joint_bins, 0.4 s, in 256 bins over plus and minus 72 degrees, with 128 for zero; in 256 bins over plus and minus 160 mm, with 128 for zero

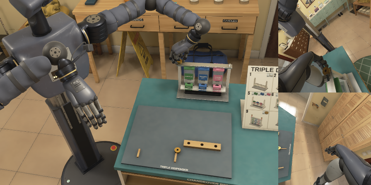R joints 111 30 -79 112 -102 98 -100, 484 -58 445, 0 0 -100, 100 0 0, 96, tips 15 -12 123, 21 106 124, 4 106 125, -13 107 122, -28 104 102. L joints 85 93 -93 90 117 -107 -133, 297 525 214, 1 0 -100, 66 75 0, 20, tips 16 -29 124, 24 -64 125, 6 -64 125, -10 -42 57, -22 -41 51. Torso joints 834. Base. Camera 1115 -275 1123, -60 39 -70, 63 77 -12

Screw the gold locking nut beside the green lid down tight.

128 128 128 128 128 128 128 255 128 128 128 128 128 128 128 128 128 128 128 128 128 128 128 127 125 130 130 122 122 116 61 130 139 131 129 120 129 128 120 131 128 128 128 128 128 128 128 128 128 128
